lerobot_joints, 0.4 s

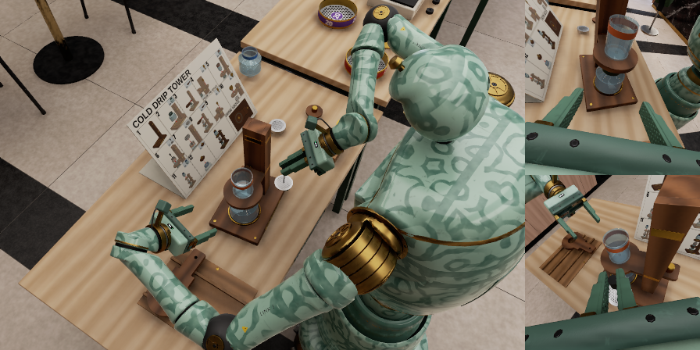R joints 103 18 -113 138 41 -76 -66, 372 66 247, 51 62 -60, 77 -63 0, 12. L joints 34 49 -19 80 -107 114 -124, 465 294 165, -8 -85 -53, -100 10 0, 84. Torso joints 294. Base. Camera 16 566 1144, 36 -41 -84, -75 -66 0
{"right_j1.pos": 103.1, "right_j2.pos": 18.0, "right_j3.pos": -112.7, "right_j4.pos": 137.6, "right_j5.pos": 40.6, "right_j6.pos": -75.7, "right_j7.pos": -65.9, "right_grip.pos": 11, "left_j1.pos": 34.4, "left_j2.pos": 48.8, "left_j3.pos": -19.3, "left_j4.pos": 79.8, "left_j5.pos": -107.2, "left_j6.pos": 113.6, "left_j7.pos": -124.3, "left_grip.pos": 76, "t1.pos": 294.0, "forward.pos": 0.0, "left.pos": 0.0, "turn_left.pos": 0.0}

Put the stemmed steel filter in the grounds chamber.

{"right_j1.pos": 111.3, "right_j2.pos": 7.4, "right_j3.pos": -104.1, "right_j4.pos": 126.0, "right_j5.pos": 61.9, "right_j6.pos": -86.3, "right_j7.pos": -56.6, "right_grip.pos": 0, "left_j1.pos": 31.4, "left_j2.pos": 53.0, "left_j3.pos": -19.6, "left_j4.pos": 65.9, "left_j5.pos": -104.0, "left_j6.pos": 112.4, "left_j7.pos": -136.9, "left_grip.pos": 77, "t1.pos": 294.0, "forward.pos": 0.0, "left.pos": -0.1, "turn_left.pos": 0.0}
